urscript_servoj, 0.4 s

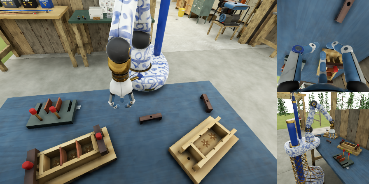R joints 22 11 -1 129 0 38 -20, 373 -131 137, 1 -1 -100, 100 -4 1, 24, tips 0 -20 147, 17 10 147, -17 10 146. Torso joints 592. Base. Camera 721 -135 570, -68 15 -72, 17 99 4
servoj([0.3809, 0.1974, -0.0109, 2.2565, -0.0076, 0.6716, -0.3464])
rq_move(211)
set_thumb([0.000, -0.020, 0.147])
set_index([0.017, 0.010, 0.147])
set_middle([-0.017, 0.010, 0.146])
set_torso([0.592])
set_base([0.000, 0.000, 0.0000])

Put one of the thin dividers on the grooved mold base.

servoj([0.5563, 0.2715, -0.1802, 2.1650, 0.0748, 0.6963, -0.2438])
set_index([0.018, 0.010, 0.147])
set_middle([-0.017, 0.011, 0.146])
